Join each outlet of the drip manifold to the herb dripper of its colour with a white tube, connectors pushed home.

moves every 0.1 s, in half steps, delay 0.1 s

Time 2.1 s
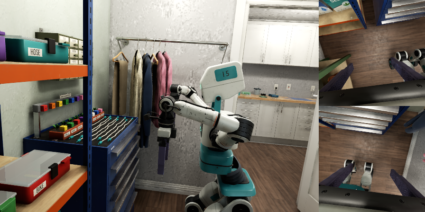C510 R532600632500600500515500599128e568545697 L513600469500600500515500599128e585551456

hold
R500496500 L500496500
R500486500e500486500 L500486500e500486500
R500472500e500470500 L500472500e500470500
R500460500e500460500 L500460500e500460500
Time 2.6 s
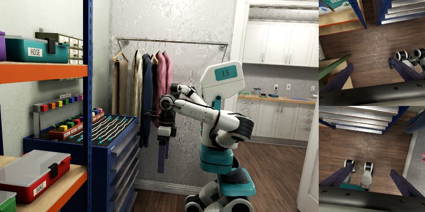C510 R532596632500600500515500599128e568542697 L513596469500600500515500599128e585547456

R500452500e501456498 L500452500e499456502
R500450500e501456498 L500450500e499456502
R500456500e500460500 L500456500e500458500
R500462500e500460500 L500462500e500460500
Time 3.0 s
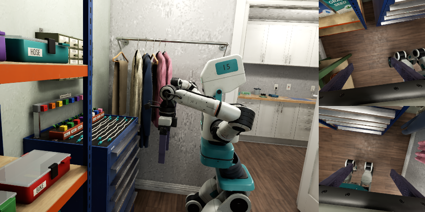C510 R532587632500600500515500599128e568534696 L513587469500600500515500599128e584540456

R500462500e500460500 L500462500e500460500
R500460500e500460500 L500460500e500460500
R500460500e500462500 L500460500e500460500
R500462500e500462500 L500462500e500462500
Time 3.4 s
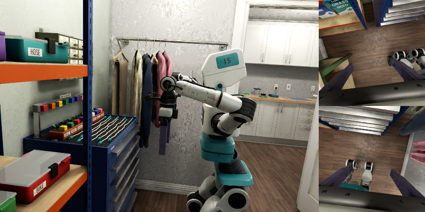C510 R532577632500600500515500599128e568524696 L513577469500600500515500599128e584529456

R500462500e500462500 L500462500e500462500
R500464500e500462500 L500462500e500462500
R500464500e500462500 L500462500e500462500
R500466500e499464502 L500466500e501464498
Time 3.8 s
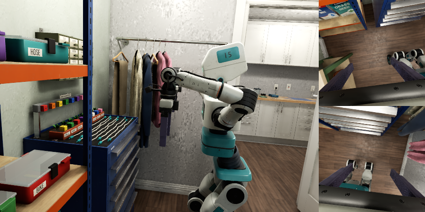C510 R532569632500600500515500599128e568515696 L513569469500600500515500599128e584520456

R500474500e499466504 L500476500e501468496
R500488500e499480502 L500488500
hold
hold
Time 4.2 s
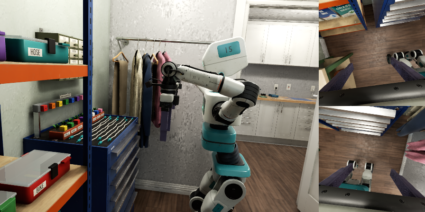C510 R532566632500600500515500599128e568511697 L513566469500600500515500599128e585516456

hold
hold
L500500500
B494500506
B481500520
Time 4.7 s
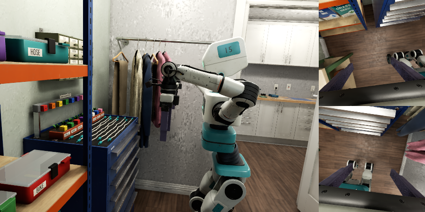C510 R532566632500600500515500599128e568511696 L513566469500600500515500599128e586516455

B465499536
R508496496 L508496496 B453498548
L507496498 B446497555
B444497557
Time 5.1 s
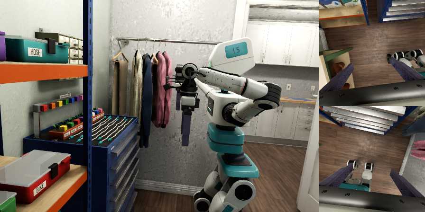C510 R541566622500600500506500600128e570511691 L537566458500600500506500600128e610516452

R498500499 L500500500 B447497554
B455498546
R497500501 B467499534
B482500519
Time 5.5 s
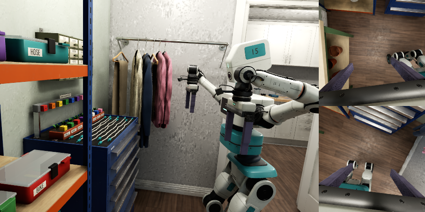C510 R559565609500600500489500599128e576511681 L582565446500600500489500599128e655517452

L495502503
R495502503 L493502502
hold
R502500501
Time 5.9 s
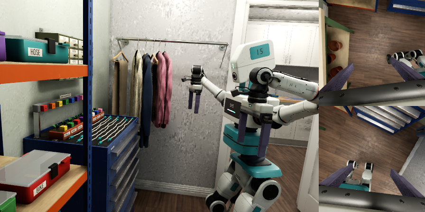C510 R562566607500600500486500599128e578511679 L591566445500600500486500599128e663516453

hold
hold
hold
hold
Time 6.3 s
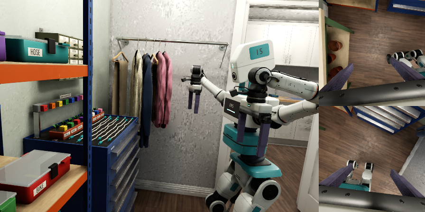C510 R562566607500600500486500599128e578511679 L590566445500600500486500599128e663516453

L498502499499500502500
L492504499499500504500
L484506499500500506500
L478508497499500510500
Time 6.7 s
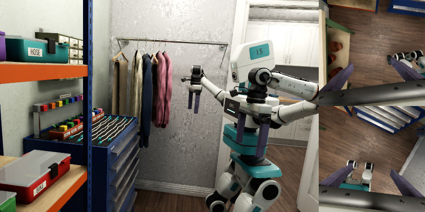C510 R562566607500600500486500599128e578511679 L589566445497600500486500599128e663517453

L473512497497500514500
L466512499497500516500e508512496
L458512499497502520500e508512496
L451512501497502522500e506518494
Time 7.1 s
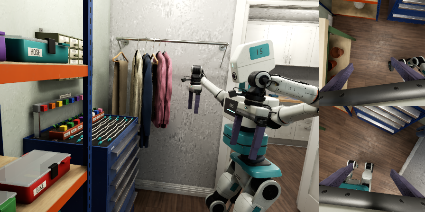C510 R562566607500600500486500599128e578511679 L581569444485599498486500599128e664520451

L446512505496502526500e505524491
L438508509497502528500e505526491
L432502513497504533500e505528491
L426498519499506535500e504532489
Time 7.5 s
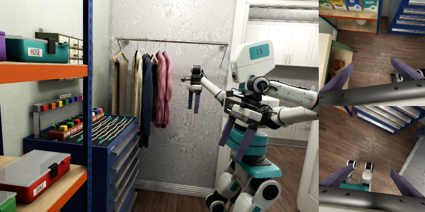C510 R562566607500600500486500599128e578511679 L568571446465593496488500599128e665525450

L422490526500508538500e502534488
L416482537501510542500e499534489
L413472547502512545500
L413462557503514547500
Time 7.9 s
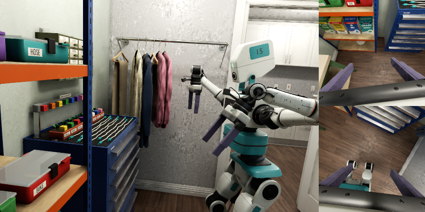C510 R562566607500600500486500599128e578510679 L550567454438578500496497600128e664533447

L415454564502516549500
L420448570502518549500
L423444571502520549500e482538490
L430446569502520549500e478540490
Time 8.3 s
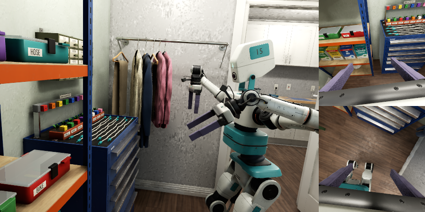C510 R562566607500600500486500599128e578511679 L534558467417555510509496600128e662539445

L438450566502520551500e477536492
L447452564500522551500
L457448566495524551500
L468438571489524558500
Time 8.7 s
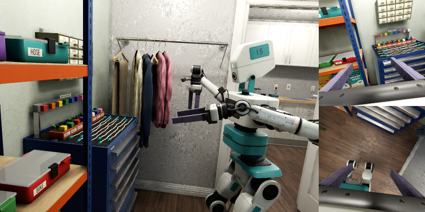C510 R562565607500600500486500599128e578511679 L522547482405521524525502597128e657547444

L481420580480526565500e461536495
L500408587469526568500e460532499
L514402589458522568500
L527410596454520569500e453522503
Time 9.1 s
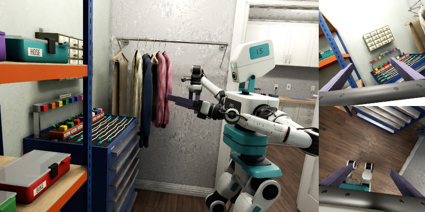C510 R562566607500600500486500599128e578511679 L520527502413478545533541585128e646556443

L540422606452522568500
L555440618447522569500
L564456623445522570500
L571478627444524568500
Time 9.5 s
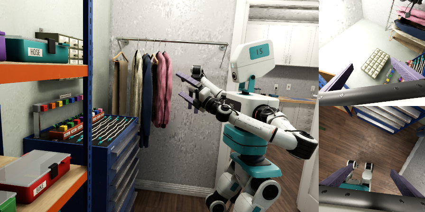C510 R562566607500600500486500599128e578511679 L531513527440461570512582556128e635559445

L576502627442526567500
L579526624440528566500
L576548614438528564500
L569570601437528563500
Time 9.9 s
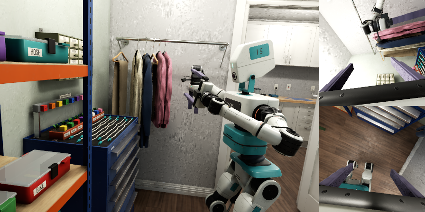C510 R562566607500600500486500599128e578511679 L546516551470473591479595521128e626558447

L562590586435528562500
L549604569433526560500
L533612547432524557500
L514618526430524557500
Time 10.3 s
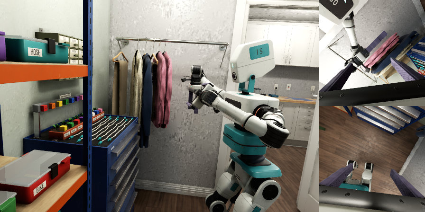C510 R562566607500600500486500599128e578511679 L559539569495519598433572483128e612550452

L499616504429522554500e459452526
L482610485427520554500e466442526
L468600468426520555500e469440530
L458586456424526557500e470436534
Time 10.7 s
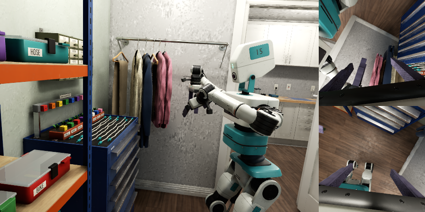C510 R562566607500600500486500599128e578511679 L556563567492565576407523470128e605539458

L455570451426532557500e471430541
L460550457431538555500e480426540
L467534459435542548500e489426539
L470524458440544541500e497426539
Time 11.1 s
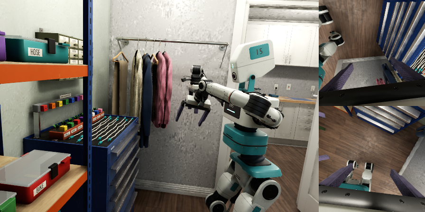C510 R562565607500600500486500599128e578511679 L548575559477587543403477494128e601528464

L471516454442542535500e504430539
L470506450441540531500e509434537
L469496447442536527500e511440537
L470490446446532524500e515444537
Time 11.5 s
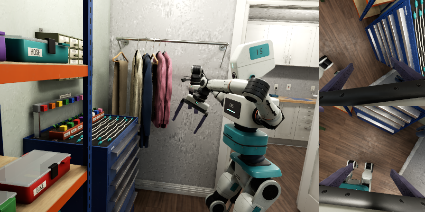C510 R562566607500600500486500599128e578511679 L540577547460591509419460543128e602510474

L470484444449530519500e518448534
L472478444451526515500e519452532
L474474447453522514500e519456532
L479472451458518513500e520462530
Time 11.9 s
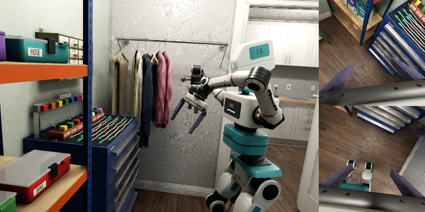C510 R562565607500600500486500599128e578511679 L534573534448584485436473572128e606499481

L482470454461516510500e519468525
L484470459464512507500e517472525
L487470464470510507500e516476522
L489474469475508504500e515480518
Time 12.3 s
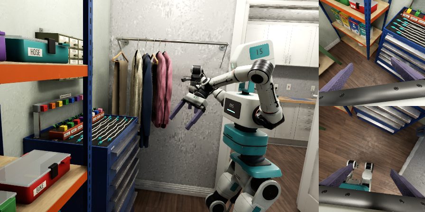C510 R562566607500600500486500599128e578511679 L531567526441575471444488582128e609494485

L492478474480506504500e512484515
L494484481484504503500e509488511
L496488488489502503500e506492508
L498494493e503496505
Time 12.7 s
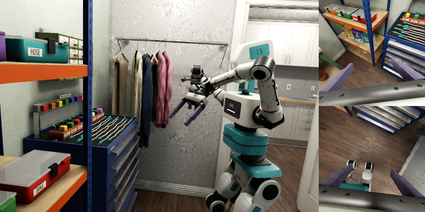C510 R562566607500600500486500599128e578511679 L529562521437569463448499586128e612491488

L501498498498500499500
L500500500
hold
hold
R477496501501506511500
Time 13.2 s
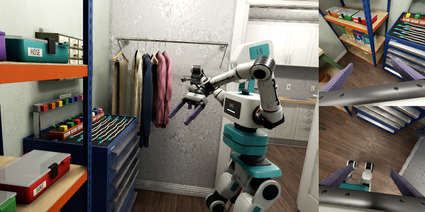C510 R562566607500600500486500599128e578511679 L529562521437568462448500586128e612490489

R451492501501510523460
R435490499501514534460
R422490499502518543460e510480491
R416490499504520546500e508478488
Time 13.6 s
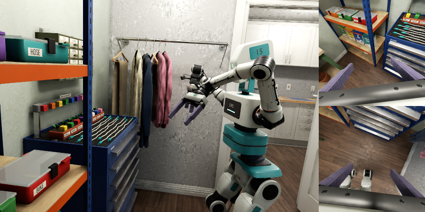C510 R551564607481598502495497600128e579508678 L529562521438568462448500586128e612490489

R413492500504520546460e503482484
R413494500501520547460e500486481
R416496499501520547460
R422496499502520543467
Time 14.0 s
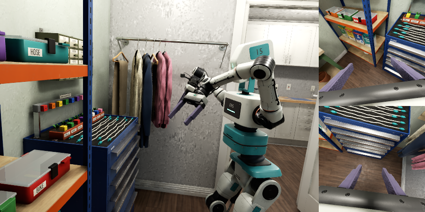C510 R532562607450586509512496599048e579505674 L529562521438568462448500586128e612490489

R429496499502518539500
R443498500501512530500
R460500499501508522500
R479500499
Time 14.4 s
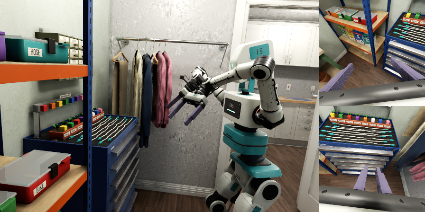C510 R519562607432572517524499597025e576504669 L529562520438568462448500586128e612490489

hold
hold
hold
B501500502
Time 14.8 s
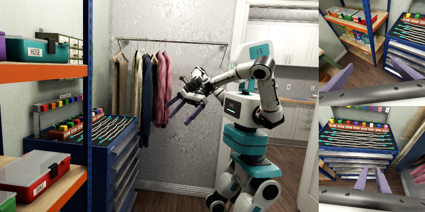C510 R516562607429568519525500597025e576504668 L529562521437568462448500586128e612490489

B501500508
R500500500 B500500517
B499500526
L503500499 B500500534
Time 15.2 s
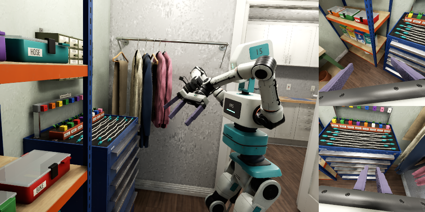C510 R516562604429569517523500597025e573504666 L530562518439568461446500584128e615490488

R501500498 B500500542
L499500497 B500500550
R499500497 L501500498 B500500557
B500500563
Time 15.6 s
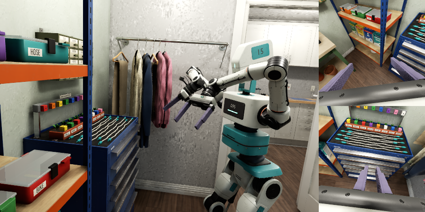C510 R514562586428569508511500599025e564504655 L539562503444568453436500577128e627490483

B500500569
B500500573
L503500499 B500500576
R503500499 B500500579
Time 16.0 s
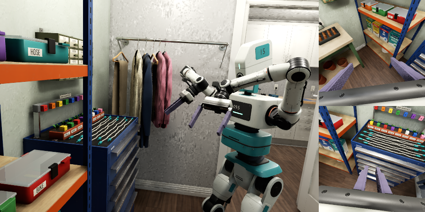C510 R516562558428569493490500599025e550504635 L558562481455568443422500562128e648490480

B500500581
B500500581
B500500580
B500500579
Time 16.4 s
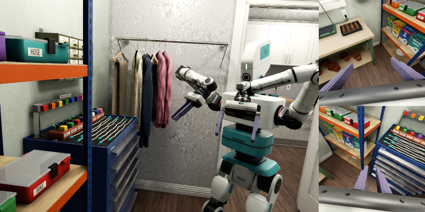C510 R527562525431569476466499594025e541504608 L586562461470568434409500541128e673490482

B500500577
B500500573
B500500569
B500500564
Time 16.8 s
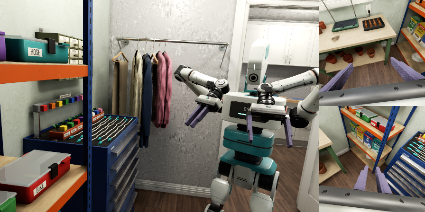C510 R544562497439569460445499583025e538504582 L616562449486568428402500519128e696490490

B500500558
R497500501 B500500551
L498500499 B500500544
B500500536
